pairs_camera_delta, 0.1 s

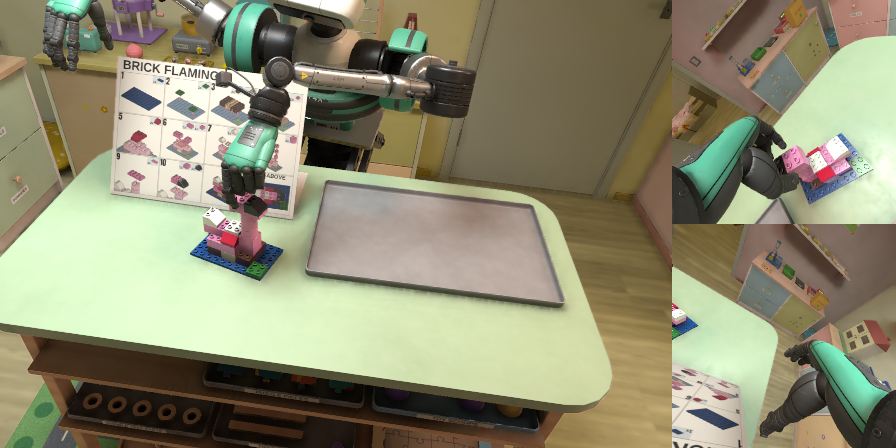R -481 -332 974, -7 77 63, -29 59 -75, 96, tips 15 -12 123, 21 106 124, 4 106 125, -13 107 122, -28 104 102. L -169 -53 908, -6 77 63, 41 -56 72, 26, tips 15 -18 124, 15 -74 125, 6 -44 65, -10 -42 57, -22 -41 52. Base. Camera 1499, 7 -77 -63

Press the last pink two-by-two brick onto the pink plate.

R: position x=+0 y=+0 z=+0 rotation rx=+0.1 ry=+0.0 rz=+0.0 thumb thumb_x=+0 thumb_y=+0 thumb_z=+0 | L: position x=+5 y=-36 z=-18 grip=+22 thumb thumb_x=+0 thumb_y=+16 thumb_z=+0 index index_x=+0 index_y=-17 index_z=+0 middle middle_x=+0 middle_y=+0 middle_z=+6 ring ring_x=+0 ring_y=+0 ring_z=+4 little little_x=+1 little_y=+2 little_z=+5 | base forward=+0 left=+0 turn_left=+0.0
